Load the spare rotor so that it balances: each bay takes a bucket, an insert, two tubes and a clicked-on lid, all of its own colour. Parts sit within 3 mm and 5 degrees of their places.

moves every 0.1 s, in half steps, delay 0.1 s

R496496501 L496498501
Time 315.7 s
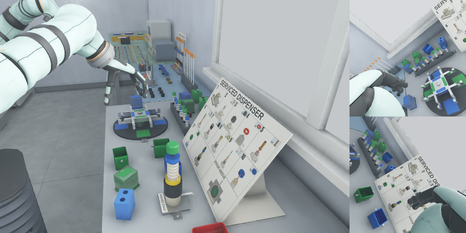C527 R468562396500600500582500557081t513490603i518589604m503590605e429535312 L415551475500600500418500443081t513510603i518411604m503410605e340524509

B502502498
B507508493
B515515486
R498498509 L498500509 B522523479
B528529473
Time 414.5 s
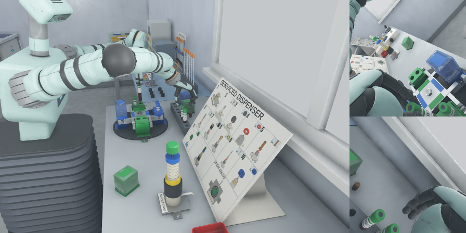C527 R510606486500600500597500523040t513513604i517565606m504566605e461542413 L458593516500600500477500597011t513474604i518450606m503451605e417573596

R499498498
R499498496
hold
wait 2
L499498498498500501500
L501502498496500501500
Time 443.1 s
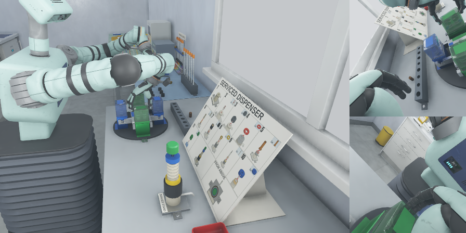C527 R465607476499600500402500478054t513507605i518573605m504574605e464550417 L469592551500600500425500566057t512496604i518426605m503426605e399577607

R499528498
R499528498
Rt502534493i499479498
R501512498
R501498498
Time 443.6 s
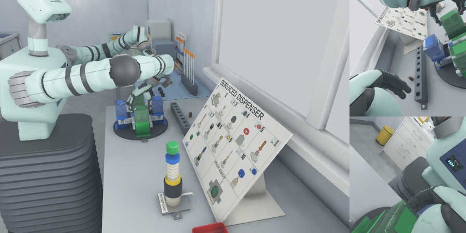C527 R465608476500600500402500478054t513506604i518572605m504573604e464551417 L469592551500600500425500567057t512496604i518426605m503426605e399577607

R499488498
R499478498t502536492i499477497
R496478499t502538490i499475496m500487498
R493486498
Ri500475496
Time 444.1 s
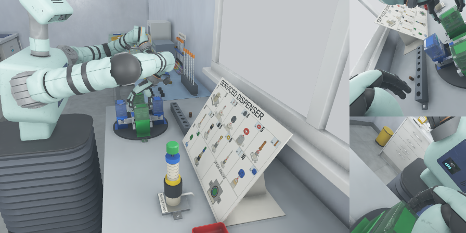C527 R465605476499600500402499478054t513507604i517573605m504574605e463549417 L470592551500600500425500566057t512496604i518426605m503426605e399577607

Rm500487498
R499496498t503537491
R499498498t502528495i499482498m500491499
R499506496t500510500i500494500m500497500
R499514496t500499500i500501500m500501500
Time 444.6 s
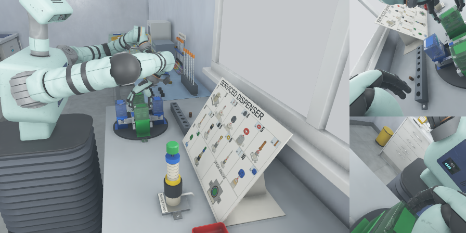C527 R465606476499600500402499478055t513506604i518573605m504574605e463550417 L470592551500600500425500566057t512496604i518426605m503426605e399577607

R499510496t500499500i500501500m500501500
Rt500499500i500502500m500502500
R498492499t500499500i500502500m500502500
R498484499t500495499i500506500m500506500
R498460494t500490499i500509500m500509500
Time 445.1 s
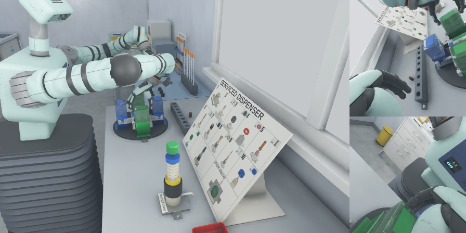C527 R465606476499600500402499478062t513503604i518577606m504577605e463550417 L470592551500600500425500566057t512496604i518426605m503426605e399577607

R502434485t500493500i500506500m500506500
R514424451t500497500i500501500m500501500
R525432415i500498500
R532456392
R536482385
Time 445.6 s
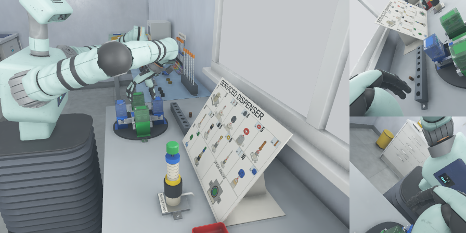C527 R470590460500600501402500478072t513497604i518581606m504582605e458539405 L470592551500600500425500566057t512496604i518426605m503426605e399577607

R529504406
R518514435t500501501
R508510467
hold
hold
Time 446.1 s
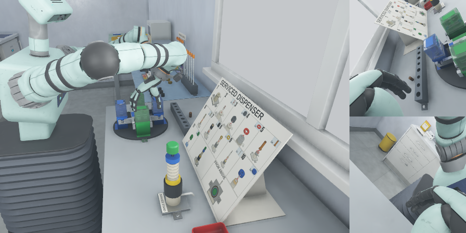C527 R475592445499600500402499478072t513497605i518581606m504582605e454538396 L470592551500600500425500566057t512496604i518426605m503426605e399577607

hold
hold
hold
hold
hold
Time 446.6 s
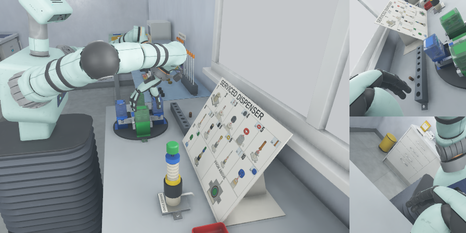C527 R475592445499600500402499478071t513498605i518581606m504582605e454538396 L470592551500600500425500566057t512496604i518426605m503426605e399577607

hold
R498498499
hold
hold
hold
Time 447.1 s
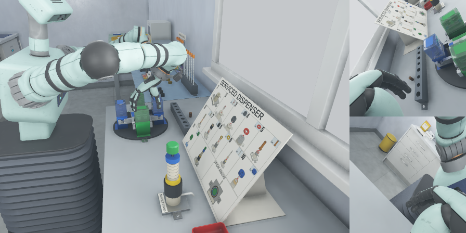C527 R475592445499600500402499478071t513498605i518581606m504582605e454538396 L470592551500600500425500566057t512496604i518426605m503426605e399577607

done
